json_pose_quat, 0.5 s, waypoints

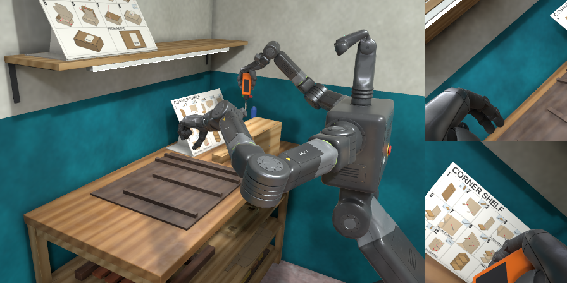R 603 -387 341, 6 -3 -100, 100 -7 6, 35, tips 1 21 123, 22 68 125, 5 75 126, -13 66 121, -28 68 109. L 497 270 272, 41 -11 -91, -88 23 -42, 38, tips 15 -20 124, 24 -73 125, 6 -73 125, -10 -40 66, -21 -39 60. Base. Camera -141 1244 689, 46 -82 -34, -86 -50 3
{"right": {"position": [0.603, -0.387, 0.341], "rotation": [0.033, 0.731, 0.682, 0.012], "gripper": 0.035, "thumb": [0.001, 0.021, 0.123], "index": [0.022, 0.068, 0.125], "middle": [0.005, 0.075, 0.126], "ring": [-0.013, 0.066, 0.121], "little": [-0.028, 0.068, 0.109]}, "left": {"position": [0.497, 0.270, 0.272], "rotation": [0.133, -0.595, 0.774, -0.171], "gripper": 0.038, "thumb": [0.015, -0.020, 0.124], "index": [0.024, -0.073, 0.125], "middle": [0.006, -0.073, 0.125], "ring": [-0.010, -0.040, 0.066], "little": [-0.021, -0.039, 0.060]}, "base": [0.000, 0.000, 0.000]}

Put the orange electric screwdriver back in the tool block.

{"right": {"position": [0.627, -0.485, 0.286], "rotation": [0.036, 0.829, 0.559, -0.002], "gripper": 0.020, "thumb": [0.004, 0.046, 0.116], "index": [0.021, 0.054, 0.120], "middle": [0.005, 0.064, 0.123], "ring": [-0.012, 0.064, 0.121]}, "left": {"index": [0.024, -0.074, 0.125], "ring": [-0.010, -0.040, 0.067]}}
